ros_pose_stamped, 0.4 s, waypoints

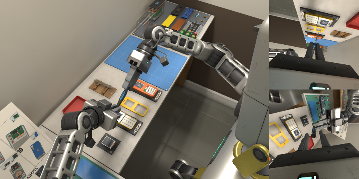R 459 -28 195, -11 81 -58, -7 57 82, 35. L 448 49 147, 9 -75 -65, 99 13 -1, 10. Base. Camera 160 307 759, 38 -48 -79, -76 -65 3
right_pose: {position: {x: 0.4587, y: -0.0276, z: 0.1951}, orientation: {x: 0.058, y: -0.886, z: -0.459, w: 0.033}}
right_gripper: {position: 0.0350}
left_pose: {position: {x: 0.4478, y: 0.0494, z: 0.1471}, orientation: {x: 0.600, y: 0.683, z: -0.278, w: 0.311}}
left_gripper: {position: 0.0102}
base: {forward: 0.0000, left: 0.0000, turn_left: 0.000}

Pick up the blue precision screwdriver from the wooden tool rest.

right_pose: {position: {x: 0.4522, y: 0.0141, z: 0.1651}, orientation: {x: 0.058, y: -0.886, z: -0.459, w: 0.033}}
left_pose: {position: {x: 0.4479, y: 0.0494, z: 0.1472}, orientation: {x: 0.600, y: 0.683, z: -0.278, w: 0.311}}
left_gripper: {position: 0.0000}
base: {forward: -0.0001, left: 0.0000, turn_left: 0.000}
